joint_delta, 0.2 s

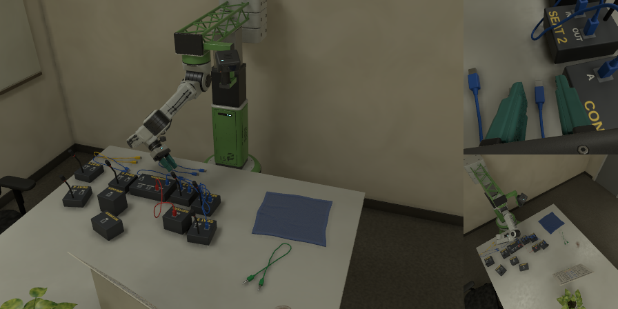R joints 3 83 133 114 -79 -103 -31, 552 -75 90, 22 74 -63, 97 -14 17, 34. Torso joints 440. Base. Camera 2242 921 1314, -80 -31 -51, -35 94 -3

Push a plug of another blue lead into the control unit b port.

R544481521467508516604500
